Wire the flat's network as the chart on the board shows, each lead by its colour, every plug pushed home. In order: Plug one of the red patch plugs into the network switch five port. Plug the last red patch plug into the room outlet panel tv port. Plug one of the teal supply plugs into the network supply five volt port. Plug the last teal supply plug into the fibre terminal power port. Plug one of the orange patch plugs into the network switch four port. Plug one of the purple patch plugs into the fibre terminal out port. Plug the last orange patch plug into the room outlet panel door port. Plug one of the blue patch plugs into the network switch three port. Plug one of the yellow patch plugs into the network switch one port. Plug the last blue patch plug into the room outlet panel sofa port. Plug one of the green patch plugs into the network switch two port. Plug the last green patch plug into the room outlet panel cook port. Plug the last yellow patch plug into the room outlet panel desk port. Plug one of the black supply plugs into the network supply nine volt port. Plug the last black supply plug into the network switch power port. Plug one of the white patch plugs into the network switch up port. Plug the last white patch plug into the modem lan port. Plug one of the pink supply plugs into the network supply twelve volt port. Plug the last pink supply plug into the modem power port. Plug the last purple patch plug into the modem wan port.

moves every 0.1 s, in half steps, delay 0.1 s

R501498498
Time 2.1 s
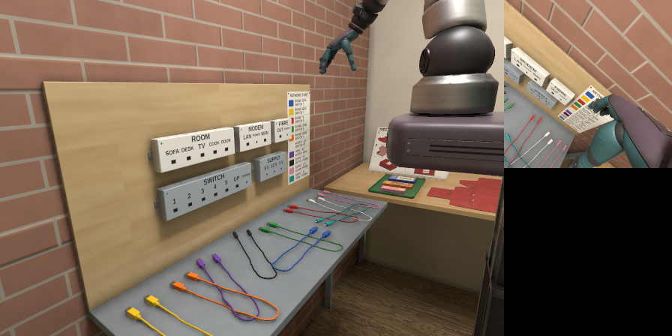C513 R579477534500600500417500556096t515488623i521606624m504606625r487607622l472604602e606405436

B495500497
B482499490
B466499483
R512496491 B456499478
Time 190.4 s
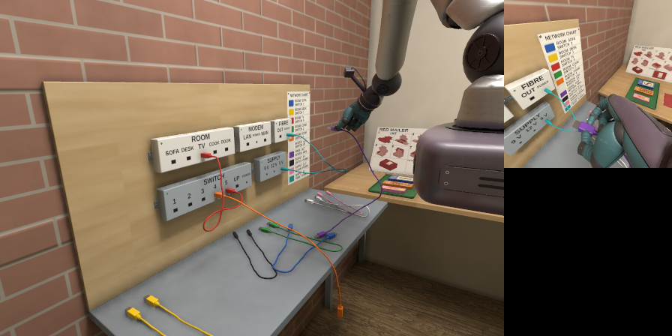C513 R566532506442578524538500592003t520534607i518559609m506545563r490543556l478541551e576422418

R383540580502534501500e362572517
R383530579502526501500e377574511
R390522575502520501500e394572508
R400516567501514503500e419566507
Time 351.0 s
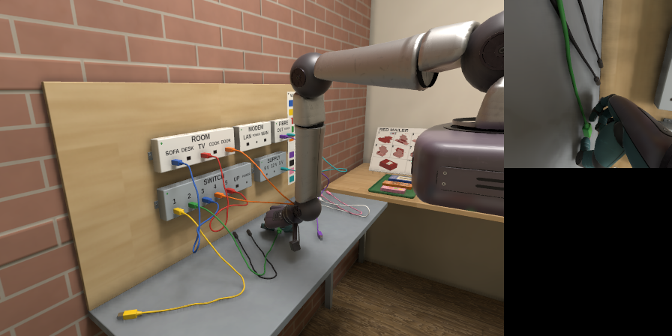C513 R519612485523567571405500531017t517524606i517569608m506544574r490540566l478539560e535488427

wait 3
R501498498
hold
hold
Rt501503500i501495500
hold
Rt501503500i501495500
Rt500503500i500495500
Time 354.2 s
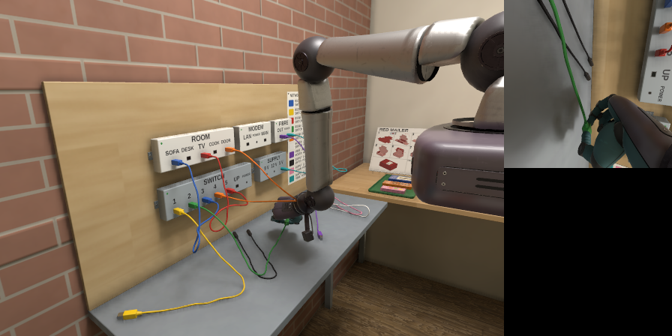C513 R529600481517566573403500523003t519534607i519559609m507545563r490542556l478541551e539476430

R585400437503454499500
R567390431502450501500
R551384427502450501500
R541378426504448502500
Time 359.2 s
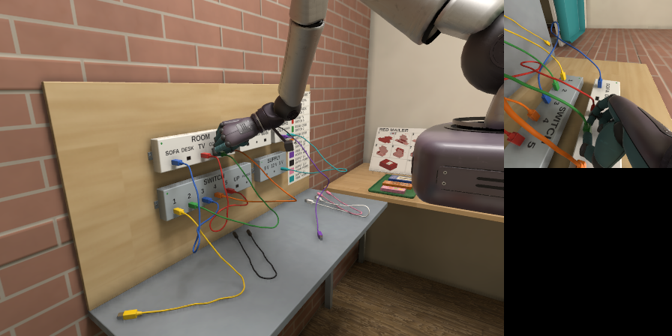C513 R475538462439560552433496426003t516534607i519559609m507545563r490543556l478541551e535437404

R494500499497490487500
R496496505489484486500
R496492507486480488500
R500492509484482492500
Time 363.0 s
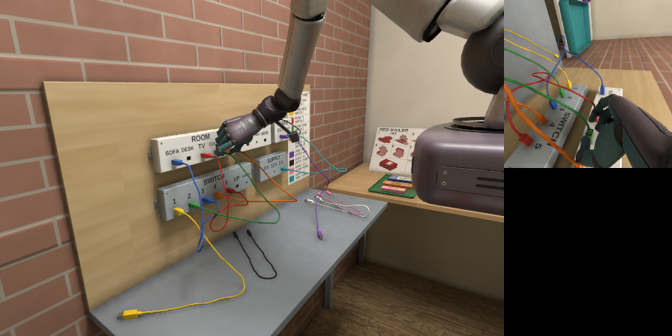C513 R478538459441567545439500421015t517526606i517568608m507544574r490540566l478539559e536435403

R503500499
hold
Rt500504500i500495500
R500500500
R498500499i500495500
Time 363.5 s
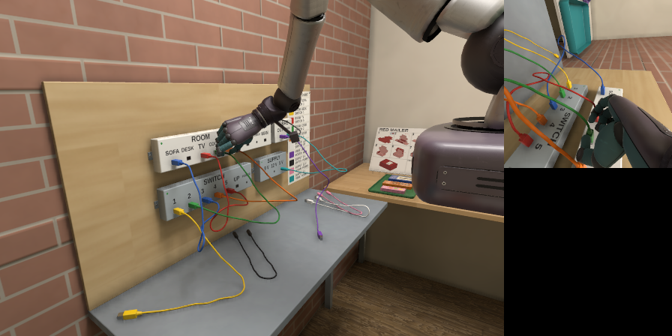C513 R478538459441567545439500421009t517530606i518564608m507544574r490540566l478539559e536435403

Rt500502500i500495500
R500500500t500502500i500495500
Rt500502500i500495500
Rt500503500i500495500
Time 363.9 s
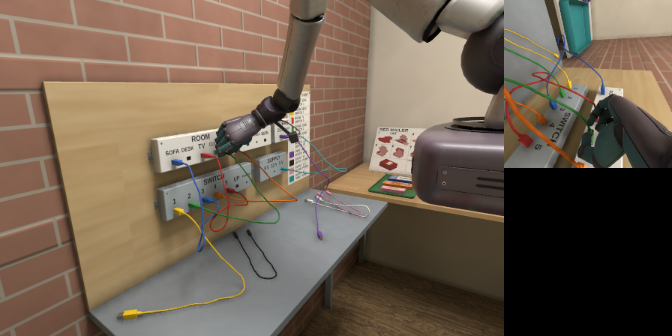C513 R478539459441567545439500421004t517532606i518558608m507544574r490540566l478539559e536435403

R500498500t500503500i500495500
R499498502t500503500i501495500
Rt500503500i501495499
Rt500503500i500499500
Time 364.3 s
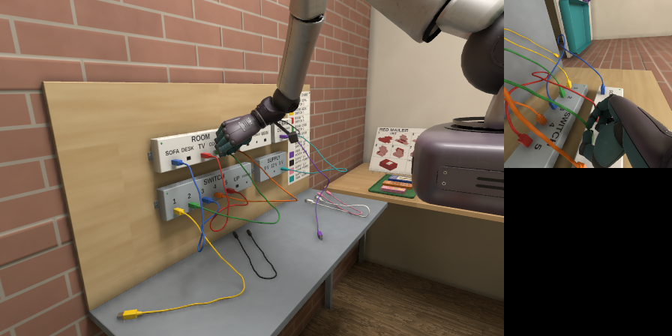C513 R478539460441567545439500421000t517536607i519553608m507544574r490540566l478539559e536435403

Rt501504498i501495497m500500499r500500499l501500499
Rt501510494i502489493m500500497r500500497l501501497
Rt502516490i503484489
Rt502517490i503484488m500500497r500500497l501500497
Ri503485489m500500497r500500497l500500498
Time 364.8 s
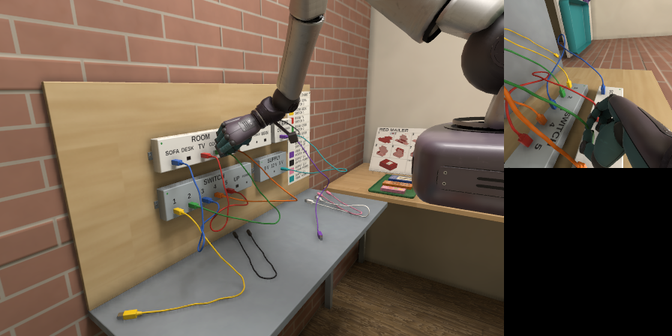C513 R478539460441567545439500421000t518537605i520551607m507544571r490540563l479540557e536435404

Rm500500497r500500497l500500498
R499498502m500500497r500500497l500500498
R495498506m500500497r500500497l500501498
R488498510m500500497l500501498
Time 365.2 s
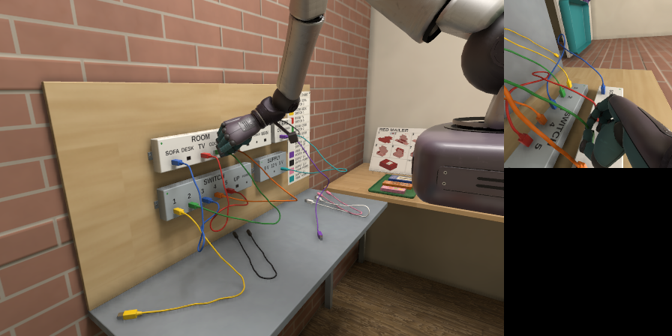C513 R478539460441567545439500421000t518538605i520551607m507544567r490540559l479540554e536435404

R484498514m500500497r500501498l500501498
R478498518m500500497
R474498521
R472498522i503486492m500501499r499501499l500501499
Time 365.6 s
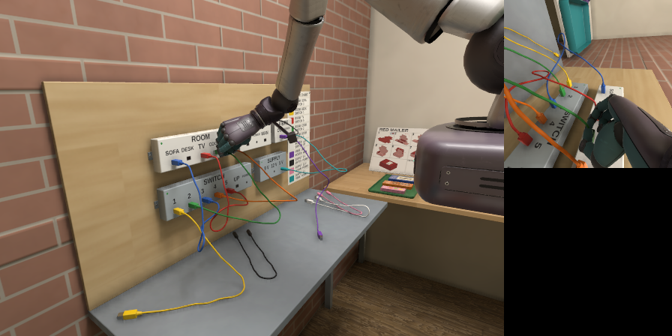C513 R477539461441567545439500421000t519538603i520550605m507544564r490541557l478541552e535436404

R472496522
R474496521
Rt500515494i502487495r500502499
hold
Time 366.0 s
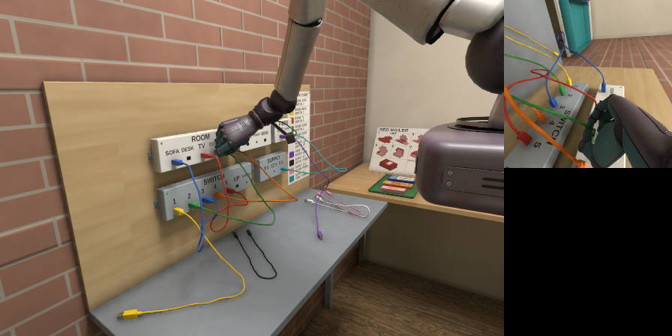C513 R476539461441567545439500421000t520538603i520550603m507545563r490542556l478542551e535438405

hold
hold
R474494521
R471494523
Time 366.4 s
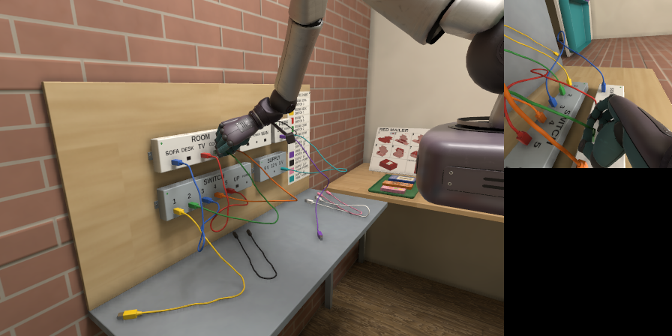C513 R476539461441567545439500421000t520538603i520550603m507545563r490543556l478542551e535438405

hold
hold
hold
hold
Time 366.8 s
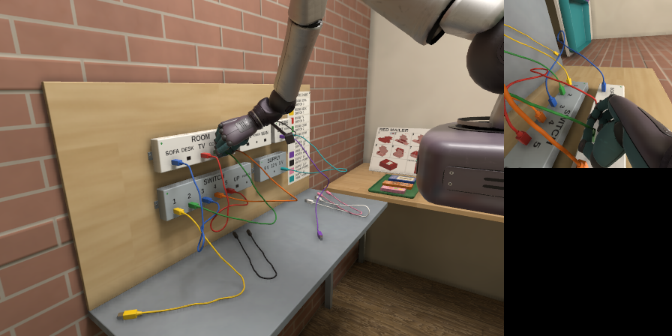C513 R475539462441567545439500421000t520538602i520550603m507545563r490543556l478542551e534438405

hold
hold
hold
hold
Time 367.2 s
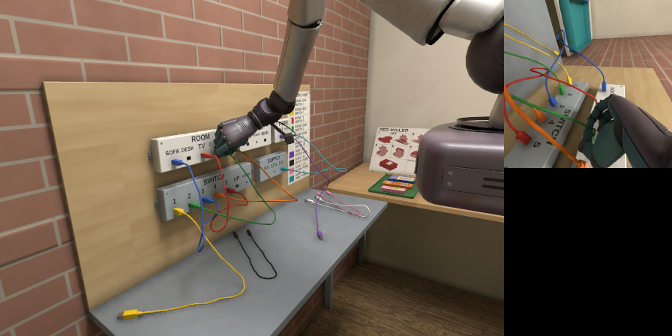C513 R475540462441567545439500421000t520538602i520550603m507545563r490543556l478542551e534438405

R483492516
R488494510t499509498i500495499m500499502r500499502l500499501
R496496505t498497503i498508503m499499506r500499504l501499503
R502498501t498491502i497518504m499499510r500497507l501497506
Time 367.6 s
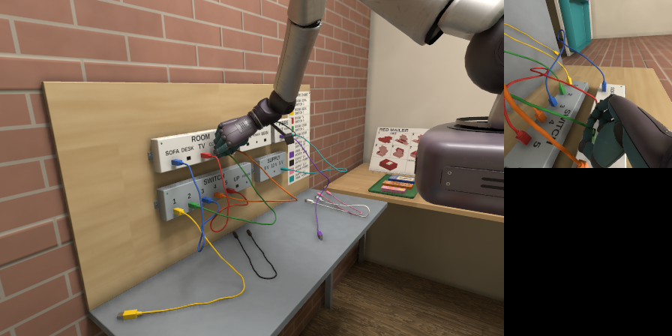C513 R475539462441567546439500421000t519538603i520551604m507544565r490542558l478541552e535438405

Rt497487503i497519504r500498507l501498507
R505498498t497487502i497518504m500500505r500499505
R516488490t498492502i498511503
R532474480t497492502i499505501r500500502l500500501
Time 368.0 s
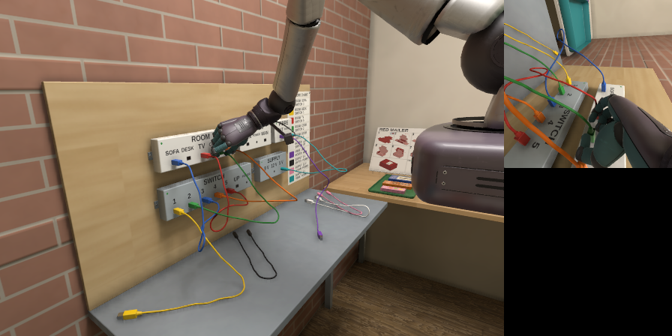C513 R475539461441567546439500421014t518527606i517570607m506544574r490540565l479539559e535437404

R550452462r500500501
R566438443i500498500
R574438418t501502500i501497500
R576448395
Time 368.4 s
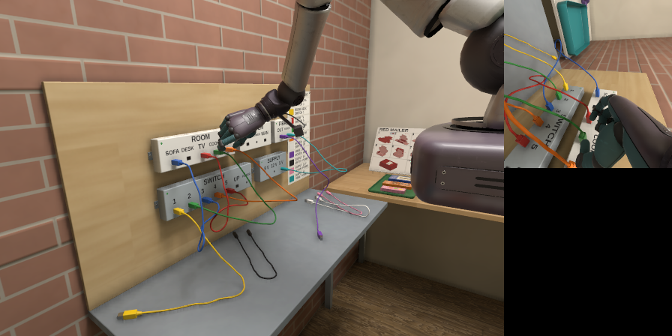C513 R484531454441567546439500421020t516522607i517571608m506544574r490540566l479539559e540427398

R576462381496506500500t501503499
R575470374488512501500i500499500
R566480379480522504500
R556486387472528506500
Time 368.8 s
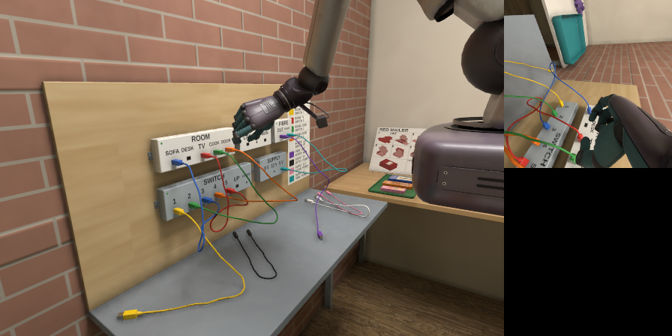C513 R495526436443568546435496424017t517525606i517569608m506544574r490540566l479539559e549415388

R539494397467532508500
R525500408465536507500
R509506413465536507500
R498512417465538507500
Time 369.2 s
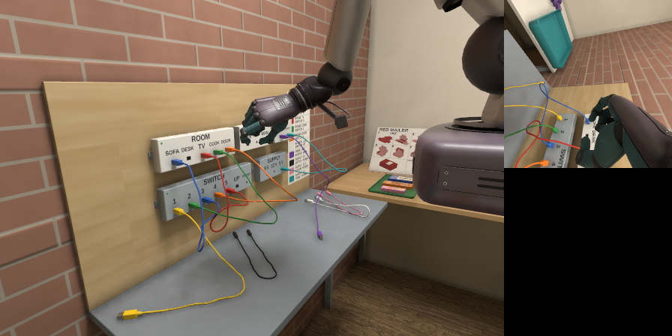C513 R500526420448574543422481440016t517525606i517569608m506544574r490540566l479539559e555411382

R486516420464538509500
R476522426464538509500
R467524430466538510500e463514475
R460528436467538508500e455520473
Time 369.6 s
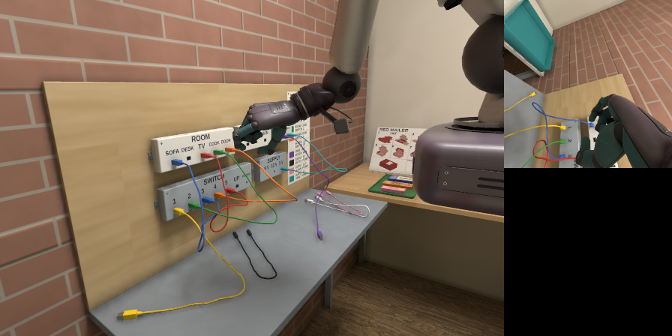C513 R496529408453579539414467462016t517525606i517569608m506544574r490540566l479539559e552411379

R456530440467538508500e451524472
R452530443465538507500e451526474
R452530443466536510500e451528474
R450530444466538510500
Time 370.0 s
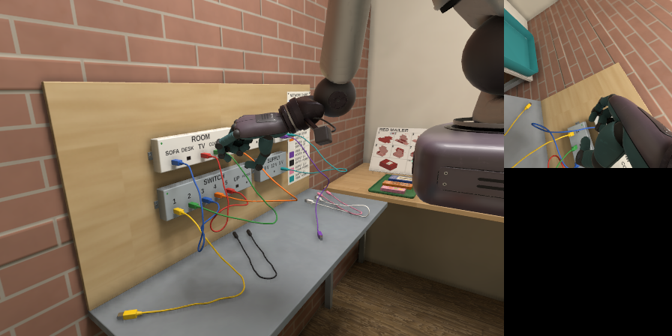C513 R488534399457584533410459486016t517525606i517569608m506544574r490540566l479539559e544415375

R451532445466538510500
R451532445464538509500
R450532447464538509500
R450534448465538507500
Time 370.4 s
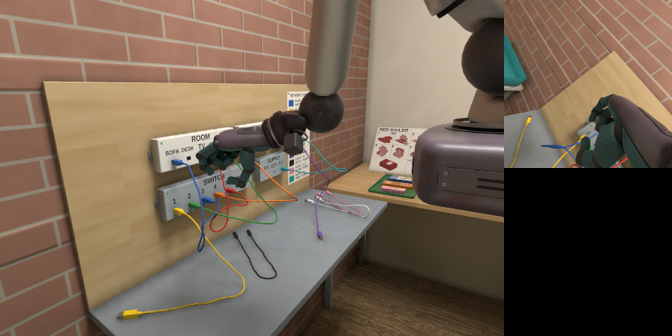C513 R480539390458587526412454513016t517525606i517569608m506544574r490540566l479539559e537420371

R448538452467538508500
R449542455467538508500
R448546461466538510500
R447548467466538510500
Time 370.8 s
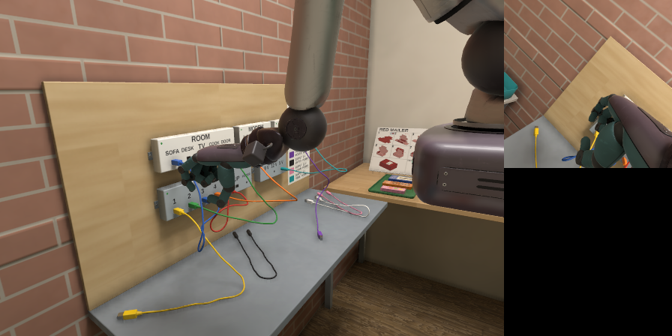C513 R472546383459589518419455538016t517525606i517569608m506544574r490540566l479539559e530426367

R445552475464538509500
R447556481464536509500
R448558488465536507500
R449560495467538508500
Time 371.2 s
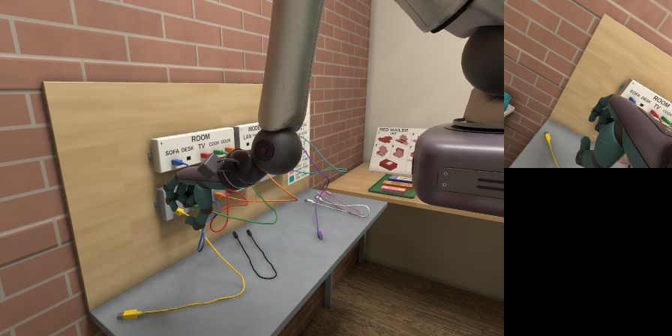C513 R464553379457590510430460559016t517525606i517569608m506544574r490540566l479539559e525432367

R449562499467538508500
R451564505466538510500
R452566508466538510500
R453566510464538509500
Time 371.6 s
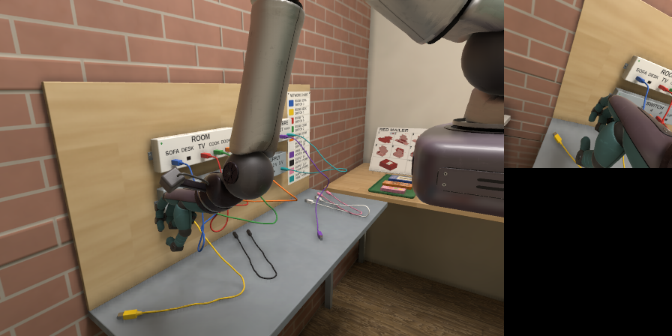C513 R454565379454589502448471580016t517525606i517569608m506544574r490540566l479539559e517444369

R455566509464538509500
R456568512464538509500
R456574512466536510500
R454582516467536508500
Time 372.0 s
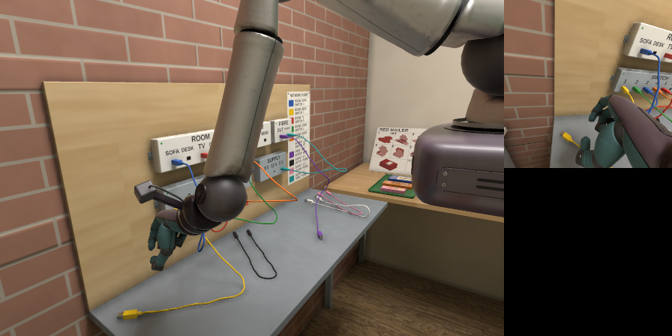C513 R446576380450586495467486593016t517525606i517569608m506544574r490540566l479539559e512455373

R455592518470532507500
R455598518475526506500
R463596520484518505500
R471588519
